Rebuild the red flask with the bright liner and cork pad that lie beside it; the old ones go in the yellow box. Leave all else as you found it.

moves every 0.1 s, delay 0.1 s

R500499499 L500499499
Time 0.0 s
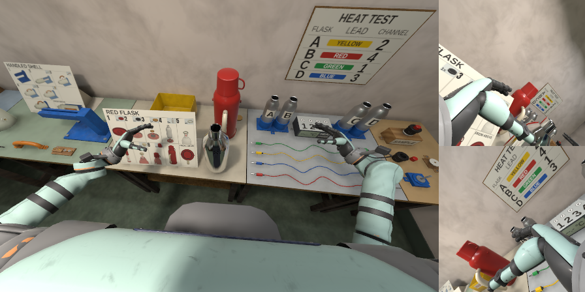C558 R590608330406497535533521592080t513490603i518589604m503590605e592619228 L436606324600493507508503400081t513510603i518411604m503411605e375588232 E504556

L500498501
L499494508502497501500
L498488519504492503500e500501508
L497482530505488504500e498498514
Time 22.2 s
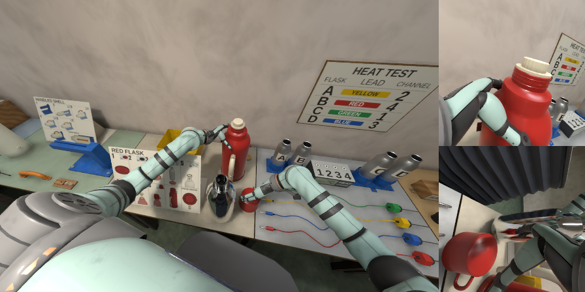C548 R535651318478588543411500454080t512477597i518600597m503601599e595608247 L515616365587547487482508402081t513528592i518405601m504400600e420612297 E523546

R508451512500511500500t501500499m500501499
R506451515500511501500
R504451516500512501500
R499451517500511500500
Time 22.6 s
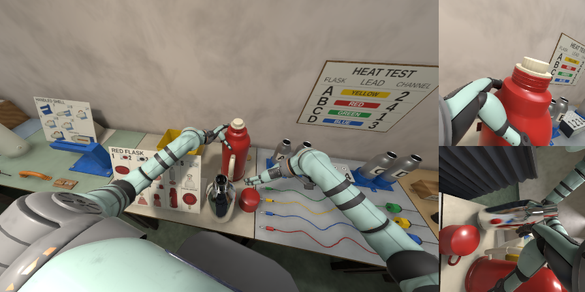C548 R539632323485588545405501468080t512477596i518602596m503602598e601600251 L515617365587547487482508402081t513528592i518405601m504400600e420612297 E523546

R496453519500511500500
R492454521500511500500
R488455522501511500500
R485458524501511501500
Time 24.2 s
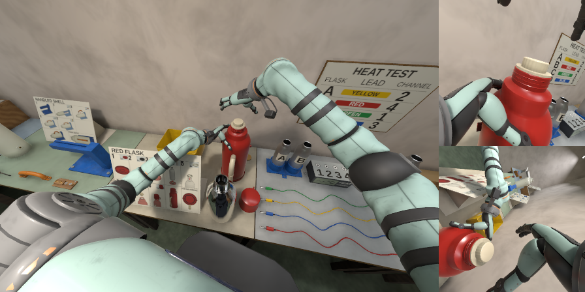C548 R517581364511588546403500524080t513477596i518602596m503602597e576564285 L515617365587547487482508402081t514530591i518405601m504400600e420612297 E523546

hold
hold
hold
hold
R501509496t500504503i500495504m500495504
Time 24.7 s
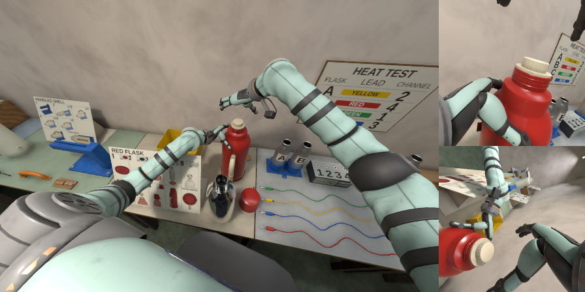C548 R517581365511588547403500524080t513477596i518602596m503602597e576564285 L515617365587547487482508402081t514530591i518405601m504400600e420612297 E523546

R502519495t500511507i500489507m500489507
R502521496t500511507i500487508m500488507
R502518498i500486505m500487504
R501513499t500508503i500486503m500487502
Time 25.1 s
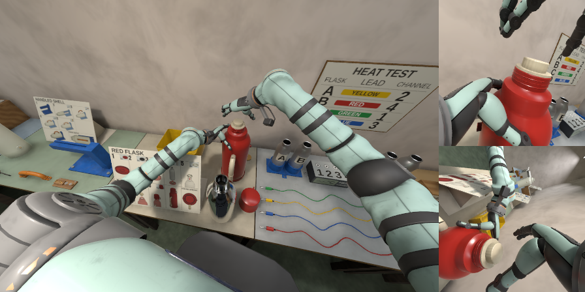C548 R517588364511588547403500524080t513485602i518593603m504593604e577568284 L515617365587547487482508402081t514530591i518405601m504400600e420612297 E523546

R500508498t500512502i500488501m500489501
R500503498t500511501i500493499m500495500
R501500498t500506500i500499499m500496500
Rt500504500i500499500m500496500
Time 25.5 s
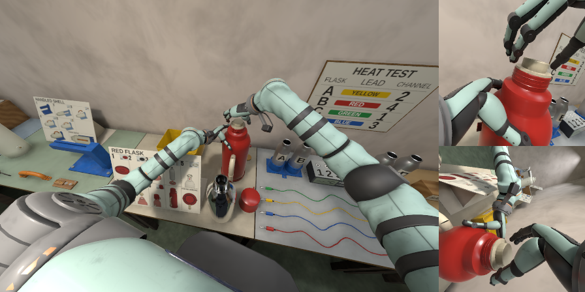C548 R517593364511588547403500524067t513498605i517576606m504580606e577571283 L515617365587547487482508402081t514529591i518405601m504400600e420612297 E523546

Rt500505501i500497500m500498500
Rt501520500i500487500m500494500
Rt500503500i500498500m500499500
Rt500507499i500496500m500495499 Lt499498502m499503501
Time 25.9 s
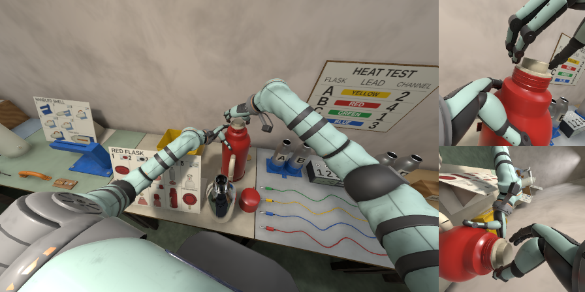C548 R517593364511588547403500524054t513507605i517571606m504576606e577571283 L515617365587547487482508402081t514530591i518405601m504400600e420612297 E523546

Rt499496500i500497500m500496500
Rt499502500m500495500
Rt500503500i500495500m500495500
Rt500503500i500495500m500495500
